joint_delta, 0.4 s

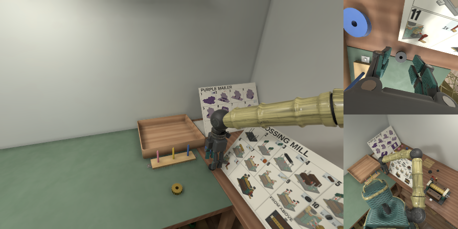R joints 119 5 57 95 120 61 117, 687 171 55, 0 1 -100, -68 -73 0, 56. Torso joints 593. Base. Camera 127 50 597, 74 48 -47, 55 -84 0

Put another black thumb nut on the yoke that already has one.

R500501499501499499500500 B500500500
